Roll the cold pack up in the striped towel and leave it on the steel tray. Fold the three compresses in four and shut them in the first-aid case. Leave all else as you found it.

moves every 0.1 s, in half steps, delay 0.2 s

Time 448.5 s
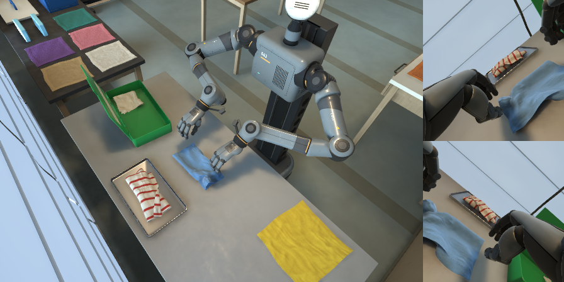C552 R482746448480596482428473436027t517525624i525568625m506568625r486568621e485712561 L515749406482597487579522558026t517475624i525432625m506432625r486432621e631708404

L491528492510496487500
L489530491510496487500e474500496
L489530491510498487500
L487526490509498489500
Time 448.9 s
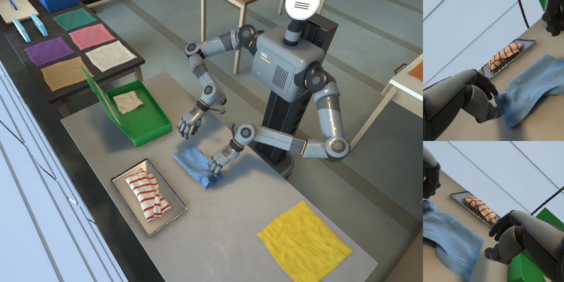C552 R482746448480596482428473436027t517525624i525568625m506568625r486568621e485712561 L514755405491599494579511561026t517475624i525432625m506432625r486432621e626709403

L488526488506498490500
L487528487505498491500
L481528484503498495500
L476528481
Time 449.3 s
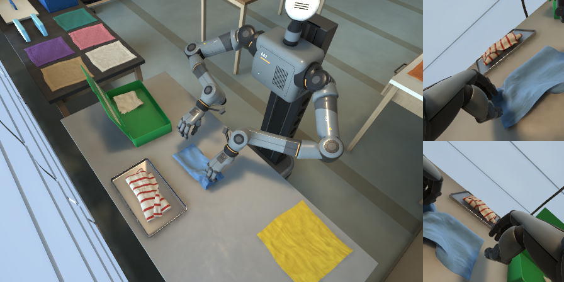C552 R482746448480596482428473436027t517525624i525568625m506568625r486568621e485712561 L511762403500600500578500563026t517475624i525432625m506432625r486432621e621710404

L474528480501500498500
L474526480
L476520481
L478514482
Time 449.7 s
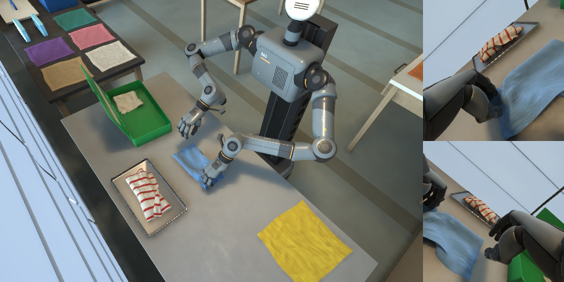C552 R482746448480596482428473436027t517525624i525568625m506568625r486568621e485712561 L507767399502600501578497563026t517475624i525432625m506432625r486432621e615713405

L485510486
L492506493
L497502498
L498500499
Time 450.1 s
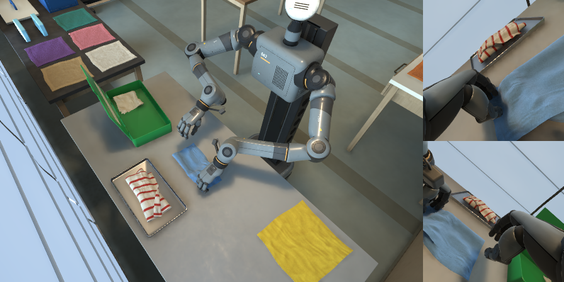C552 R482746448480596482428473436027t517525624i525568625m506568625r486568621e485712561 L503770396502600501578498563026t517475624i525432625m506432625r486432621e612714406

hold
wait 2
L502504501
L502508501
L500510500
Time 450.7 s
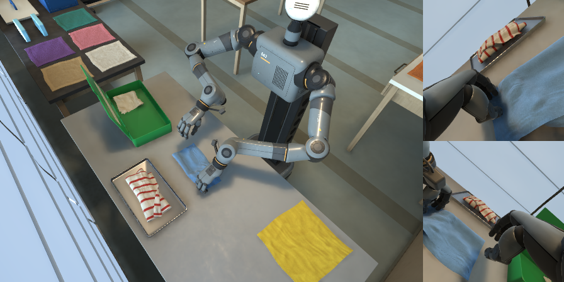C552 R482746448480596482428473436027t517525624i525568625m506568625r486568621e485712561 L502771396502600501578498563026t517475624i525432625m506432625r486432621e612714406

hold
L502510501
Lt500500499
hold
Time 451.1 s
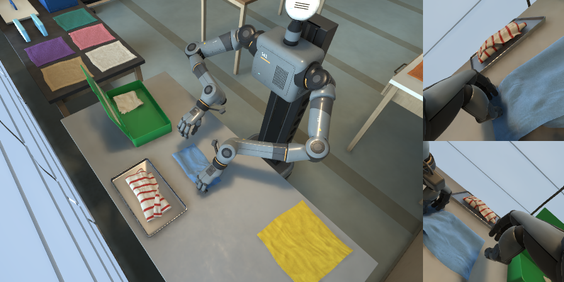C552 R482746448480596482428473436027t517525624i525568625m506568625r486568621e485712561 L502771395501600501578499563026t517475624i525432624m506432624r486432621e612714406

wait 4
R498502499503498499500t500495500i500505500m500505500r499506500 L502506501m500499501
R499500497503496499500t500490500i501509500m500510500r499510500 L502502501i500499501
R499498497501492498500 L503494502
R500498496501488498500 L504484500
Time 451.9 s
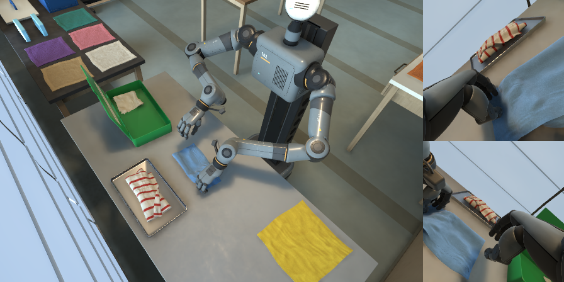C552 R482746448481597483429474434035t517521624i526573625m506573625r485573621e484711561 L502771396501600501578499563026t517475623i525432625m506432625r486432621e612714406

R500500496504482498500i500502500 L506472501
R500498493504478498500 L508464502501500503500i500500499
R501498491505474496500 L510464503m500500499
R502498489506472497500 L514466499499500502500
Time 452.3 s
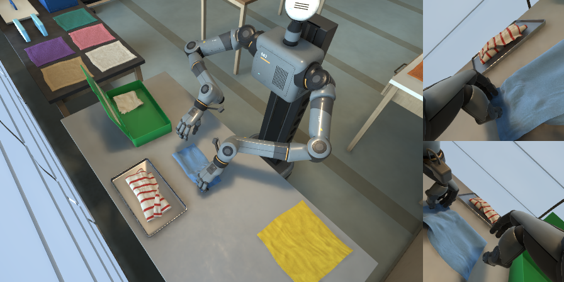C552 R482746447484597483438477425046t517516624i526578625m506578625r485578621e484709562 L503765396501600501578499563026t517475623i525432625m506431625r486432621e613712405

R502496489506472497500e491472507 L518466497496500502500
R502498489505472496500e492472502 L525468494496500502500
R503498488505472496500 L531470490498500503500
R504500489505470496500 L536472486498500503500
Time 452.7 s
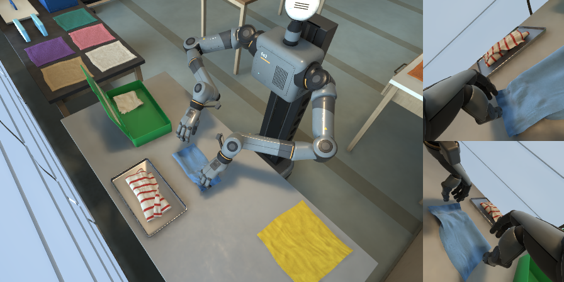C552 R483745444490598485454482413046t517516624i526578625m506578625r485578621e482704563 L507758395499600499578501563026t517475623i525432624m506432624r486432621e618709403

R503498488505470496500 L540474484
R503500488505472499500 L542476480499500502500e545470494
R504498486504472500500 L543478479498502503500
R505500487504470500500 L541478478496500502500
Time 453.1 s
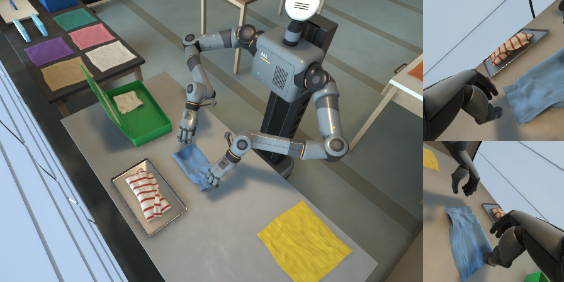C552 R483745442496599487474487404046t517516624i526578625m506578625r485578621e481699562 L516752392497600498578504563026t517475623i525432624m506431624r486432621e628705402

R505502487504470500500 L543482479496500502500
R506502485504470500500 L541484478498500503500
R506502485504470500500 L538486478498496503500
R506502485506472501500 L537488480498494503500
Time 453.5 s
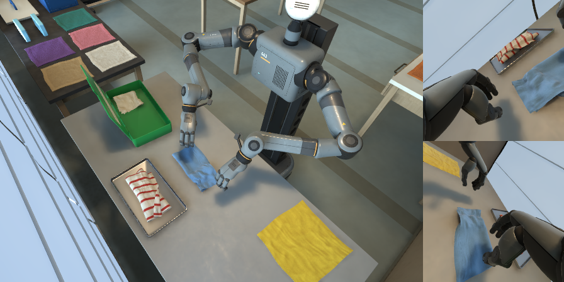C552 R485746439498599490497490401046t517516624i526578625m506578625r485578621e480695558 L525748387494600495578508562026t517475623i525432624m506431624r486432621e638699402

R505504484506472501500 L535488479498492503500
R505504484504470500500 L536490477497492501500
R507504483504470500500 L537490476497492501500
R507504483504470500500 L537490476498490503500
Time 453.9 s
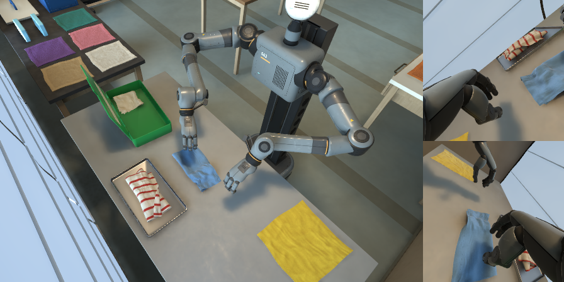C552 R486747435500600494521494402046t517516624i526578625m506578625r485578621e480693552 L534745381492599493574511567026t517475623i525432624m506431624r486432621e646694404

R507506483506470501500 L537492476498490503500
R507504483504472500500 L536494475496492502500
R509504484504474500500 L533494475496492502500
R508504486503476502500 L531496479498492503500
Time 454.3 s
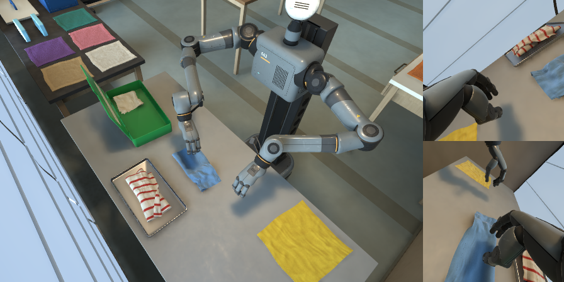C552 R488748432500600497540498408046t517516624i526578625m506578625r485578621e481693543 L541743376490599490569514571026t517475623i525432624m506431624r486432621e653689406

R505504487502480501500e506496474 L525496482499494502500
R503504490502486501500 L520498486499496502500e512478507
R503502495502490501500 L513500489e509484505
L509500493498498499500e503490502
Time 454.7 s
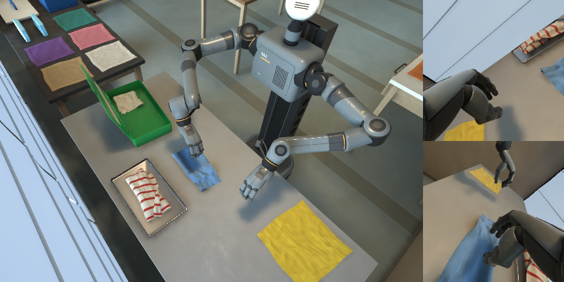C552 R489749429499600500554500416046t517516624i526578625m506578625r485578621e482693537 L547743372489599488565516574026t517475623i525432624m506431624r486432621e657684408

R500500500500498500500
hold
R500500500
hold
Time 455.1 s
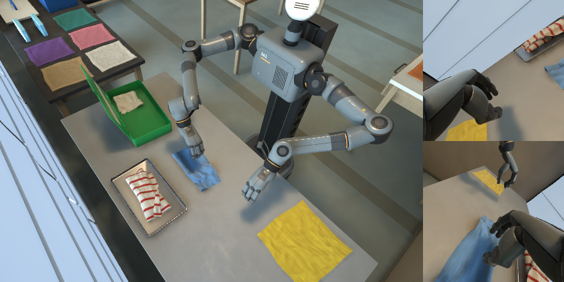C552 R489749429499600500556500417046t517516624i526578625m506578625r485578621e482694536 L547743371489599488565516574026t517475623i525432624m506431624r486432621e657683408

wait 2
R500504496
R502508492
R505512484
R507518476
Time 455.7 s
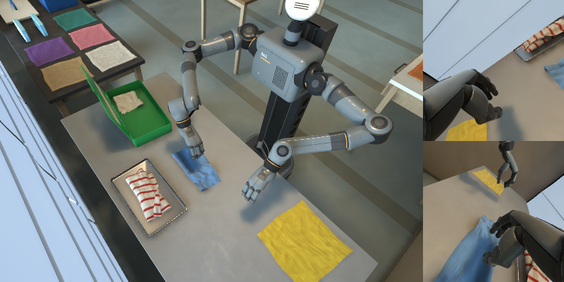C552 R489750428499600500556500417046t517516624i526578625m506578625r485578621e483694535 L547743371489599488565516574026t517475623i525432624m506431624r486432621e657683408

R508524475503498499500
R509526477
R508526479
R506528482
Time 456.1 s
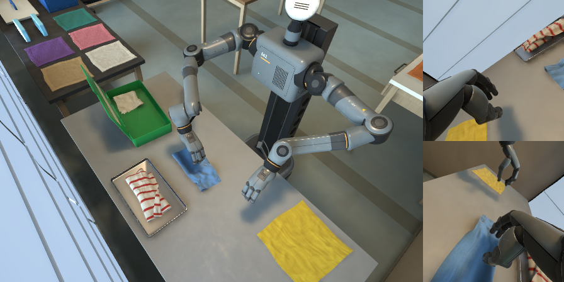C552 R491755422500600501556501417046t517516624i526578625m506578625r485578621e485696529 L547743371489599488565516574026t517475623i525432624m506431624r486432621e657683408

R503528488
R503528490
R502530492
R500532496
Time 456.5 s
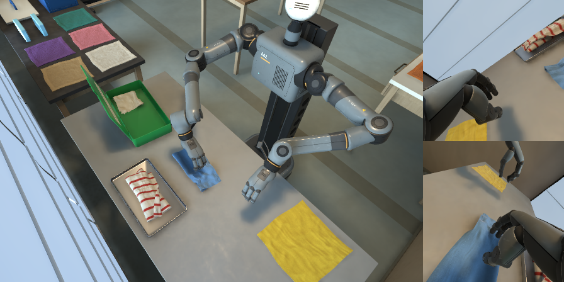C552 R492761420500600501556501417046t517516624i526578625m506578625r485578621e488699525 L547743371489599488565516574026t517475623i525432624m506431624r486432621e657683408

R501532498
R501530498
R501522498
R500514500
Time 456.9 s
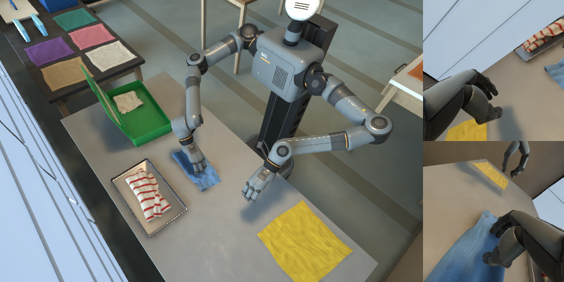C552 R492767419500600501556501417046t517516624i526578625m506578625r485578621e489703523 L547743371489599488565516574026t517475623i525432624m506431624r486432621e657683408

hold
R500502500500498500500
hold
hold
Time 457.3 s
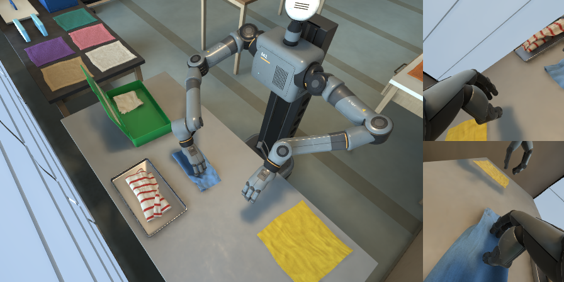C552 R492769419500600501557501418046t517516624i526578625m506578625r485578621e490704523 L547743371489599488565516574026t517475623i525432624m506431624r486432621e657683408

hold
R499502502
R499506502
R500510500
R500512500
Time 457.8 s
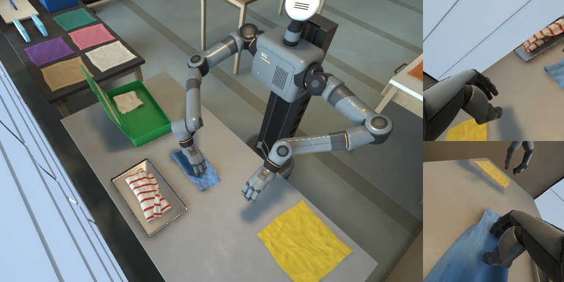C552 R492770419500600501557501418046t517516624i526578625m506578625r485578621e490704523 L547743371489599488565516574026t517475623i525432624m506431624r486432621e657683408

R500512500
R499510502
R499512502
hold
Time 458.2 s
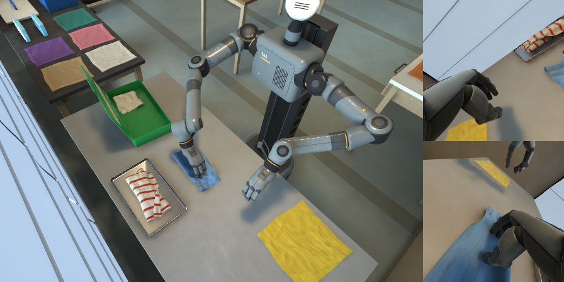C552 R492771419500600500557500418046t517515624i526577625m506578624r485578621e491705522 L548743371489599488565516574026t517475623i525432624m506431624r486432621e657683408

hold
R499510502i500501500
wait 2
Rt500506500i500495500m500495500r500495500
hold
Rr500495500
Rt500505500i500495500m500495500r500495500
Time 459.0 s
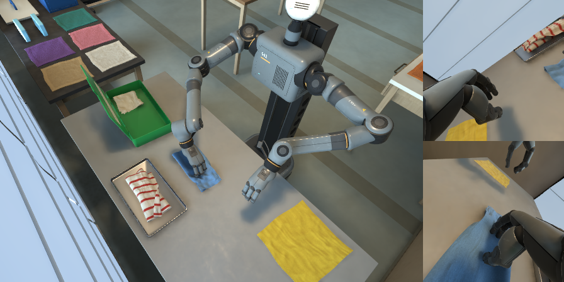C552 R492771419500600500557500418041t517517624i526575625m506575624r485575621e491705522 L547743371489599488565516574026t517475623i525432624m506431624r486432621e657683408

Rt500505500r500495500
Rt500505500i500495500m500495500r500495500
Rt500506500i500495500m500495500r500495500
Rt501506500i500495500r500495500
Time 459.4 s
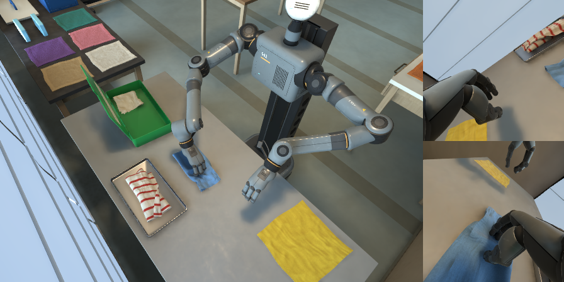C552 R492771419500600501557501418034t516520624i526571625m506570624r485569621e491705522 L547743371489599488565516574026t517475623i525432624m506431624r486432621e657683408

Rt501506499i500495500m500495500r500495500
Rt501507499i500495500m500495500r500495500
Rt500507500i500495500m500495500r500495500
Ri500495500m500495500r500495500
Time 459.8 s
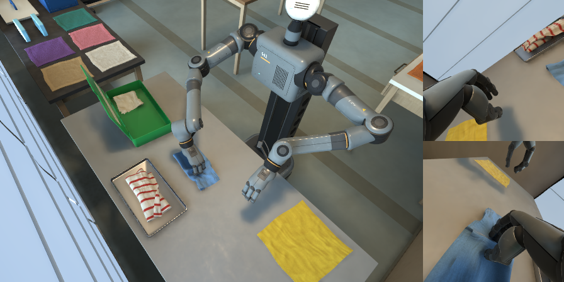C552 R492771419500600501557501418022t517526623i525565625m506563624r486562621e491705522 L547743371489599488565516574026t517475623i525432624m506431624r486432621e657683408

Rt500504500i500495500m500495500r500495500
Rt500506500i499495500m500495500r500495500
Rt500507500i499494500m500495500r500495500
Ri499494500m500495500r500495500
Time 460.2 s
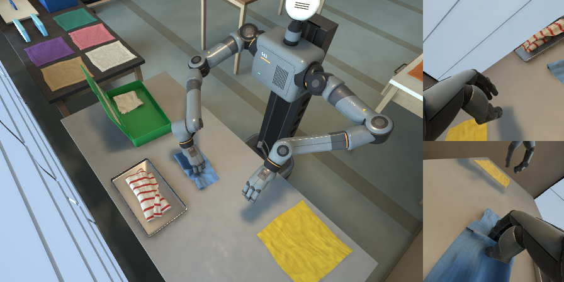C552 R492771419500600501557501418014t516529624i525561625m506558625r487557621e491705522 L547742372489599488565516574026t517475623i525432624m506431624r486432621e657683408

R499510502t500503499i499493499m500495500r500495500
Ri499492499m500495500r500495500
Ri499493499m500494500r500495500
Ri499494499m500494500
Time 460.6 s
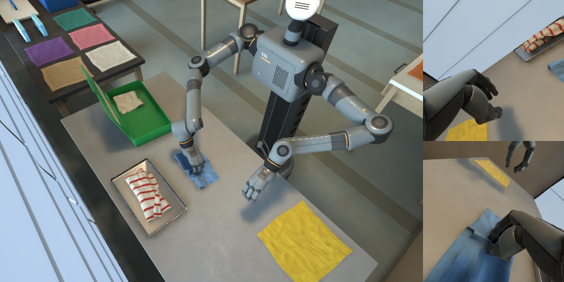C552 R492771419500600501557501418006t516531624i524554625m506553625r487551621e491705522 L547743371489599488565516574026t517475623i525432624m506431624r486432621e657683408

Rt501510498i500495498m500498499
Rt503525492i499488495m500495497
Rt505538483i498481490m500492494
R499510502t506539481i498478489m500489494
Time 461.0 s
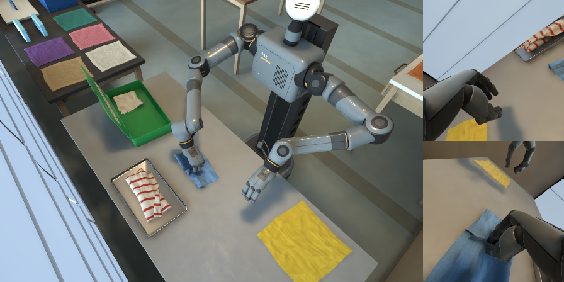C552 R492771419500600501557501418000t516534624i524551625m506550625r487547621e491705522 L547743371489599488565516574026t517475623i525432624m506431624r486432621e657683408

hold
Ri498478489
R498512503t507537481i498477489
Rm500487494
Ri498477488
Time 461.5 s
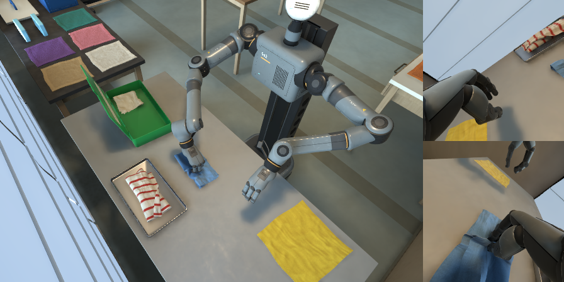C552 R492771419500600500557501418000t515537623i524550625m506550625r487547621e491705522 L547743371489599488565516574026t517475623i525432624m506431624r486432621e657683408

R499510502t507538480i498477488m500487493
Rm500487493
R498512503
hold
R498510503
hold
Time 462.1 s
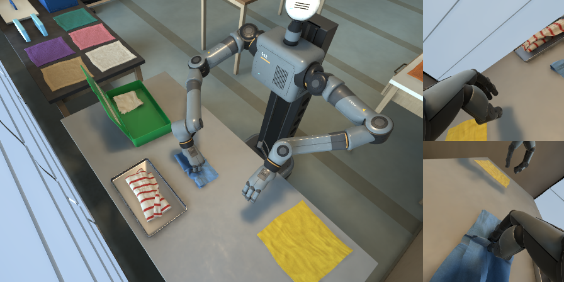C552 R492771419500600500557500418000t515537623i524550625m506550625r487547621e491705522 L548743371489599488565516574026t517475623i525432624m506431624r486432621e657683408

hold
hold
hold
R499512502
hold
hold
R498510503
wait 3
R499500502
hold
R499492502
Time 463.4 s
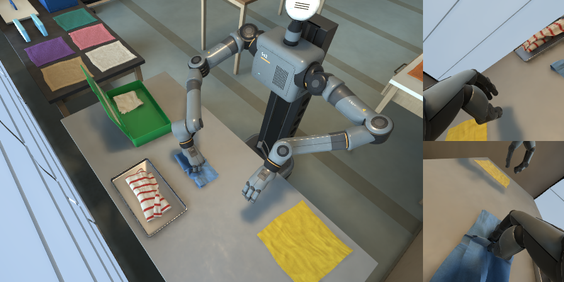C552 R492771419500600500557501418000t515537623i524550625m506550625r487547621e491705522 L547743371489599488565516574026t517475623i525432624m506431624r486432621e657683408

R499480502
R499472502
R500472500
R500474500
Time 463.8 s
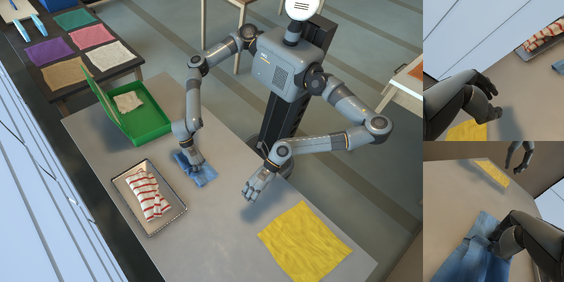C552 R492768419500600501557501418000t515537623i524549625m506550625r487547621e490703523 L547743371489599488565516574026t517475623i525432624m506431624r486432621e657683408

R500474500
R502472501
R500474500
R500480500
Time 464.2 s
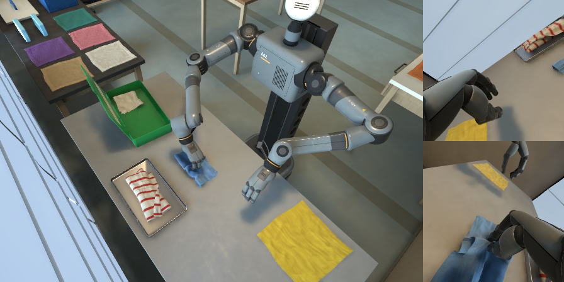C552 R492763419500600501557501418000t515537623i524549625m506550625r487547621e488701524 L547743371489599488565516574026t517475623i525432624m506431624r486432621e657683408

R502486501
hold
R500498500
hold
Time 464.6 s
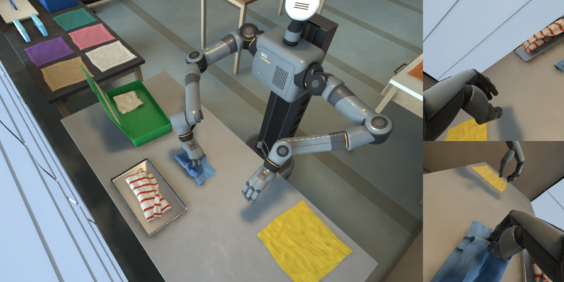C552 R492759419500600501557501418000t515537623i524549625m506550625r487547621e488700524 L547743371489599488565516574026t517475623i525432624m506431624r486432621e657683408

hold
R500494500
R500486500
R500474500498502499500
R500464500
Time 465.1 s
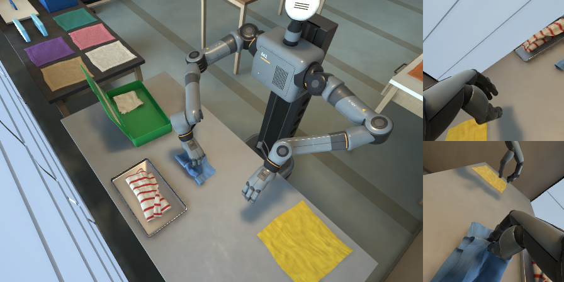C552 R492758419500600501557501418000t515537623i524549625m506550625r487547621e488699524 L547743371489599488565516574026t517475623i525432624m506431624r486432621e657683408

R500456500e493472505
R503454499e494470503
R500454500e496478500
R500454500
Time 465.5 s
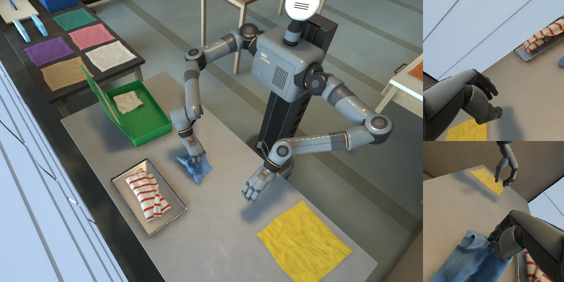C552 R492749419500600500556500417000t515537623i524549625m506550625r487547621e486695525 L547743371489599488565516574026t517475623i525432624m506431624r486432621e657683408

R500454500
R500452500
R500452500
R500454500
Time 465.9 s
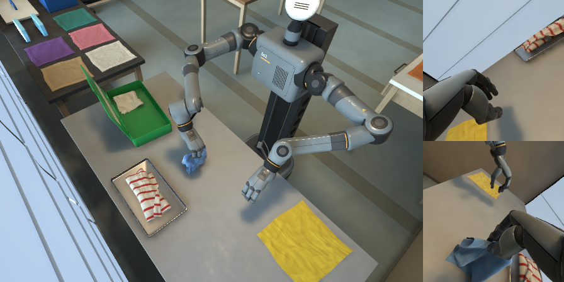C552 R492738419500600500556500417000t515537623i524549625m506550625r487547621e486691525 L547743371489599488565516574026t517475623i525432624m506431624r486432621e657683408

R501456498498500499500
R502460501
R500470500
R500480500
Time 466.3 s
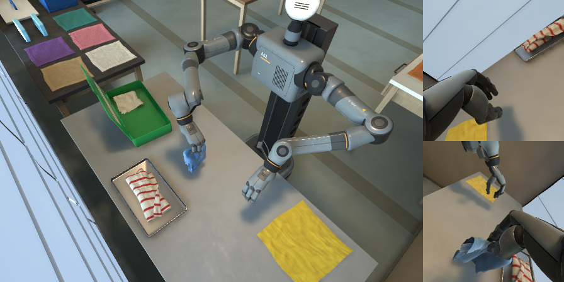C552 R492730419501600500556499417000t515537623i524549625m506550625r487547621e485687525 L547743371489599488565516574026t517475623i525432624m506431624r486432621e657683408

hold
R500498500
hold
hold
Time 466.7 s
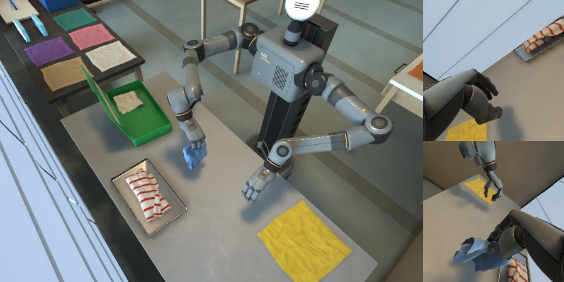C552 R492726418501600500556499417000t515537623i524549625m506550625r487547621e485686525 L547743371489599488565516574026t517475623i525432624m506431624r486432621e657683408

hold
hold
hold
hold
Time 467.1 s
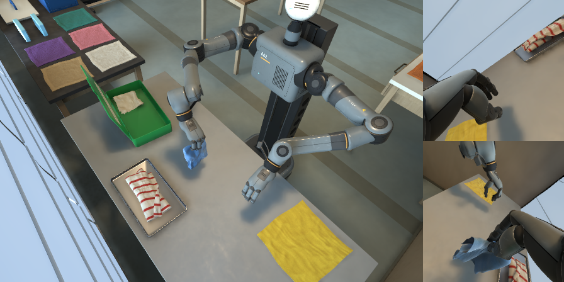C552 R492726418501600500556499417000t515537623i524549625m506550625r487547621e485686525 L547743371489599488565516574026t517475623i525432624m506431624r486432621e657683408

hold
hold
hold
hold
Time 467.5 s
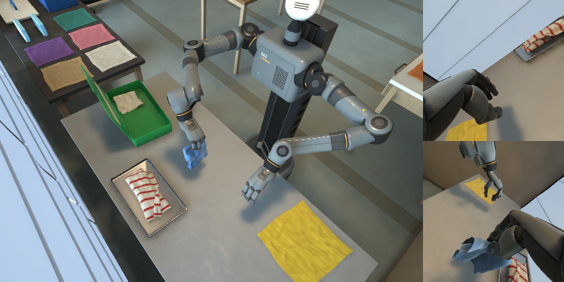C552 R492726418501600500556499417000t515537623i524549625m506550625r487547621e485686525 L547743371489599488565516574026t517475623i525432624m506431624r486432621e657683408

R497498505
R492496509498504499500
R485492517497508501500e488492528
R479488527497512501500
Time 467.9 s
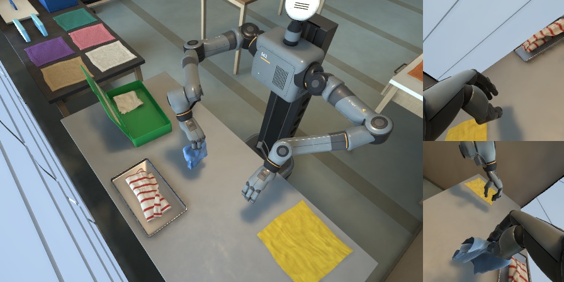C552 R492726419501600499555499417000t515537623i524549625m506550625r487547621e485686526 L547743371489599488565516574026t517475623i525432624m506431624r486432621e657683408

R472482537497516498500
R463480543495520497500
R455478550494526499500
R450476557494530499500
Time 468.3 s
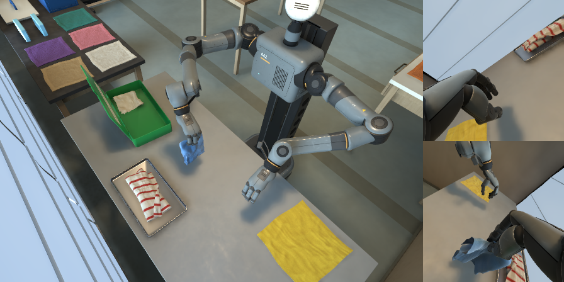C552 R486723426501600496545496411000t515537623i524549625m506550625r487547621e481685537 L547743371489599488565516574026t517475623i525432624m506431624r486432621e657683408

R448476557492530498500e488484579
R445480558493530496500
R443484557493532496500
R445488554492532498500
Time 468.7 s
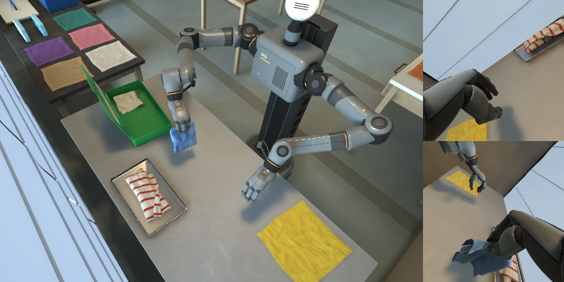C552 R476718437501600491527491404000t515537623i524549625m506550625r487547621e479682554 L547743371489599488565516574026t517475623i525432624m506431624r486432621e657683408

R445494551494530499500
R445498551493530500500
R445500546495532501500
R444500544494532503500
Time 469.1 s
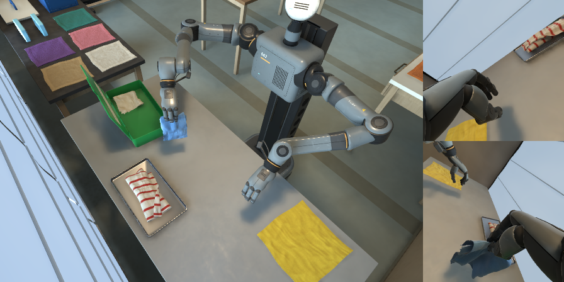C552 R463716448500599486503486401000t515537623i524549625m506550625r487547621e480681568 L547743371489599488565516574026t517475623i525432624m506431624r486432621e657683408

R443500541494532503500
R442500540495532501500e511488537
R441500537495532501500
R441500537494532503500
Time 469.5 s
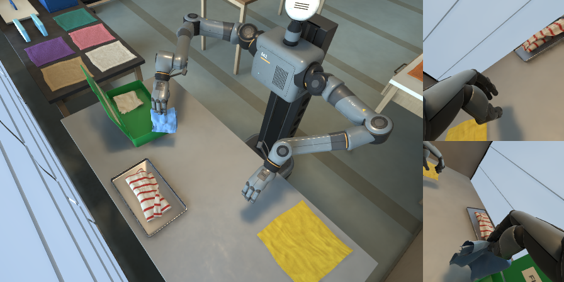C552 R449716459494598481477480405000t515537623i524549625m506550625r487547621e482679578 L547743371489599488565516574026t517475623i525432624m506431624r486432621e657683408

R443502538494532503500
R443500538494532503500
R440500539494532503500
R440500539494532503500
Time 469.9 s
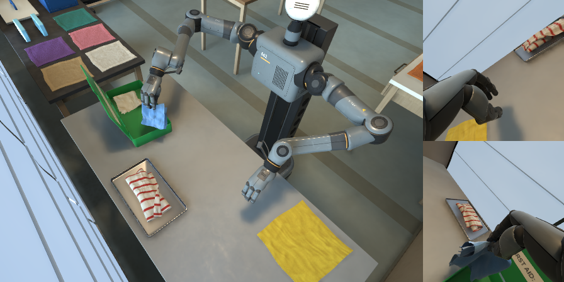C552 R438716466488597479458476413000t515537623i524549625m506550625r487547621e484679583 L547743371489599488565516574026t517475623i525432624m506431624r486432621e657683408

R441500542494532503500
R444500544494532503500
R443502545494528506500
R443508550493524508500
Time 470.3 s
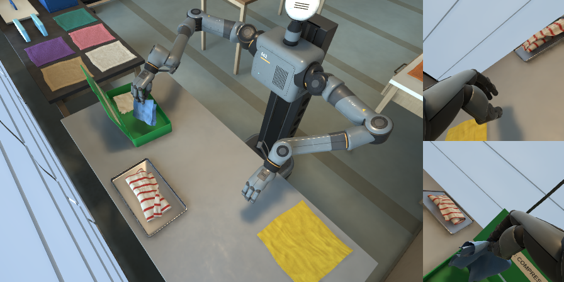C552 R423717476480595478437470429000t515537623i524549625m506549625r487547621e486680587 L547743371489599488565516574026t517475623i525432624m506431624r486432621e657683408

R445518551492520509500
R447524550492518509500
R452526546493516508500e508506514
R458524540493514508500e506508510
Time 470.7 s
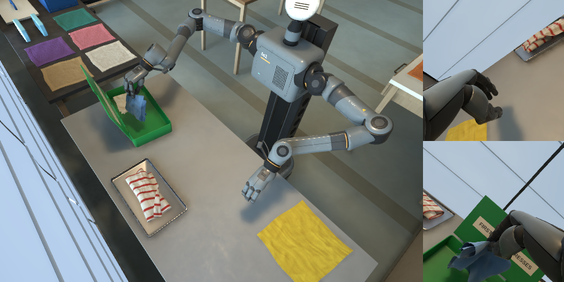C552 R412719485472593477429464440000t515537623i524549625m506549625r487547621e488682591 L547743371489599488565516574026t517475623i525432624m506431624r486432621e657683408

R467520532496510507500e504514509
R475518527497508505500
R483512518498506503500
R489506510499504502500
